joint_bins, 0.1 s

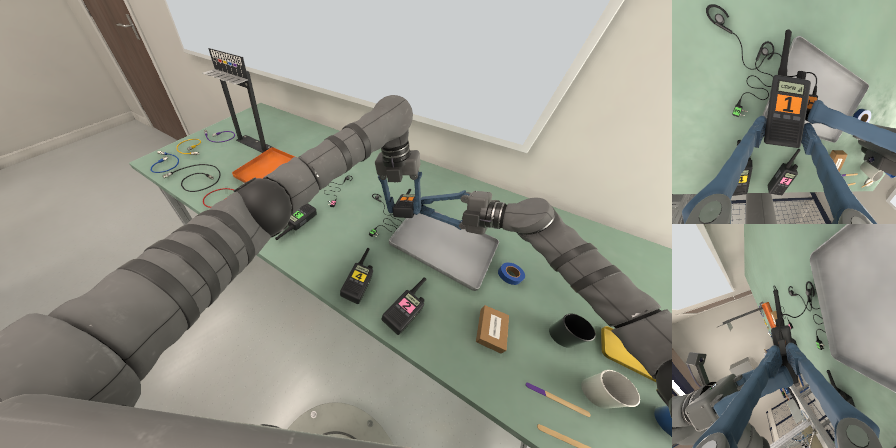R joints 35 47 -39 88 -82 50 -153, 643 -178 128, 46 82 -35, -32 -21 -92, 8. L joints 73 -8 -57 46 104 -111 67, 626 -121 134, -6 -29 -95, -27 -92 30, 54. Camera 99 9 625, 67 8 -74, 11 -99 0

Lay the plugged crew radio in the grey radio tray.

128 129 127 130 126 126 134 38 128 127 128 127 128 128 128 90
